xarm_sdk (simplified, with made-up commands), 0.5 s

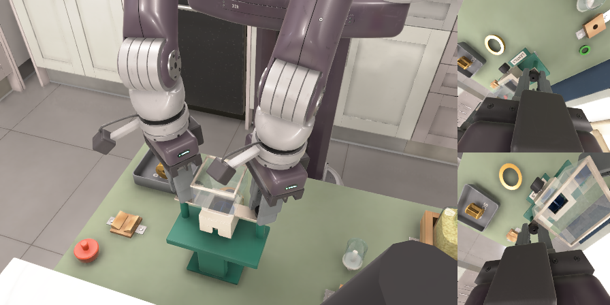R 497 -73 142, 0 10 -99, 64 76 8, 20. L 499 60 140, 0 -11 -99, 76 64 -7, 20. Base. Camera 902 146 647, -69 -24 -69, -32 95 -1
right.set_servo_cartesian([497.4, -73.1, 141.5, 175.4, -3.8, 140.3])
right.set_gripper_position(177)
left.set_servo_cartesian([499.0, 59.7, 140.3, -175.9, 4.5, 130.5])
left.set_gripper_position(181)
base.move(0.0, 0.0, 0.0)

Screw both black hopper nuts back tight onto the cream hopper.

right.set_servo_cartesian([497.3, -73.6, 141.5, 181.1, -5.8, 79.3])
right.set_gripper_position(0)
left.set_servo_cartesian([498.4, 60.0, 140.2, -182.3, 6.0, 69.0])
left.set_gripper_position(0)
base.move(0.1, 0.0, 0.0)
